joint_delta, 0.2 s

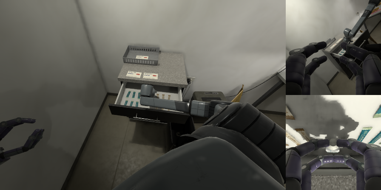R joints 9 52 -39 93 9 -64 -3, 636 -497 40, 41 -43 -80, 71 70 -1, 12, tips 23 -16 156, 22 15 155, -22 7 154, -22 -6 154. L joints 0 14 21 111 106 -94 -9, 560 188 360, 19 -98 -1, -81 -15 -57, 36, tips 22 27 176, 22 -28 176, -22 -27 176, -22 27 176. Torso joints 721. Camera 113 -47 812, 53 -39 -75, -59 -80 0

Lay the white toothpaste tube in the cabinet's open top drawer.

R496486491477454521526488t500513493i501479488m500483489r500517489 L500500500500500500500501t500500500i500500500m500500500r500501500
